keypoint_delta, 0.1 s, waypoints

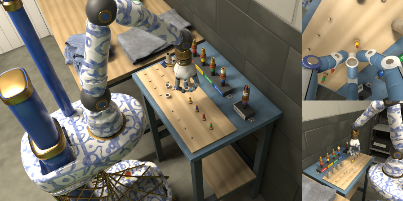R 5 996 948, 0 100 0, 80 0 60, 16, tips 0 -17 146, 14 7 146, -14 8 146. Base. Camera 1101, -11 74 67, 99 14 0

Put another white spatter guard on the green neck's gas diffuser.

R547471555516500506486500494t500505498i493497497m507497496 B500500500
